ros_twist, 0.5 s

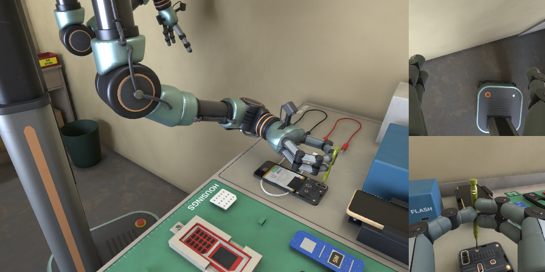R 364 -509 82, 4 -100 -5, -100 -5 2, 0, tips 0 -10 131, 12 6 131, -12 7 131. L 440 242 160, 37 0 -93, 0 -100 0, 126, tips 0 75 145, 12 -74 147, -12 -74 147. Base. Camera -73 -733 398, 47 72 -51, 84 -54 0

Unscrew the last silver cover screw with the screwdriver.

right_twist: {linear: {x: 0.000, y: 0.000, z: -0.006}, angular: {x: 0.00, y: 0.00, z: 0.00}}
right_gripper: {position: 0.000}
right_thumb: {thumb_x: 0.000, thumb_y: 0.000, thumb_z: 0.000}
right_index: {index_x: 0.000, index_y: 0.000, index_z: 0.000}
right_middle: {middle_x: 0.000, middle_y: 0.000, middle_z: 0.000}
left_twist: {linear: {x: 0.000, y: 0.000, z: 0.000}, angular: {x: 0.00, y: 0.00, z: 0.00}}
left_gripper: {position: 0.126}
left_thumb: {thumb_x: 0.000, thumb_y: 0.000, thumb_z: 0.000}
left_index: {index_x: 0.000, index_y: 0.000, index_z: 0.000}
left_middle: {middle_x: 0.000, middle_y: 0.000, middle_z: 0.000}
cmd_vel: {linear: {x: 0.000, y: 0.000}, angular: {z: 0.000}}
